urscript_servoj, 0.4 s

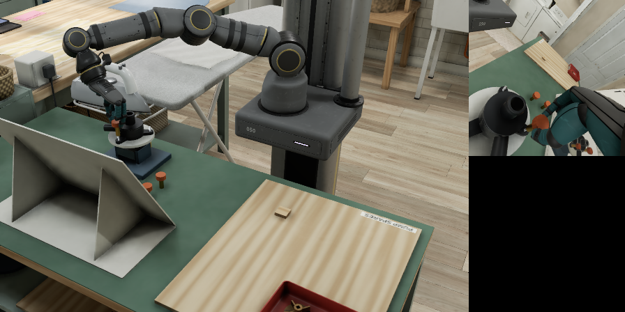R joints 59 65 43 40 -4 99 -111, 466 -279 146, -1 0 -100, 19 98 0, 12, tips 13 21 104, 13 54 105, 6 38 53. Torso joints 576. Base. Camera 1377 570 811, -74 -41 -53, -49 87 1
servoj([1.0224, 1.1304, 0.7472, 0.6904, -0.0675, 1.7214, -1.9303])
rq_move(217)
set_thumb([0.013, 0.021, 0.104])
set_index([0.013, 0.054, 0.105])
set_middle([0.006, 0.038, 0.053])
set_torso([0.576])
set_base([0.000, 0.000, 0.0000])

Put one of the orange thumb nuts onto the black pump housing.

servoj([1.0250, 1.1331, 0.7458, 0.6993, -0.0684, 1.7119, -1.9339])
rq_move(255)
set_thumb([0.014, 0.034, 0.102])
set_index([0.015, 0.042, 0.102])
set_base([0.000, 0.000, 0.0001])
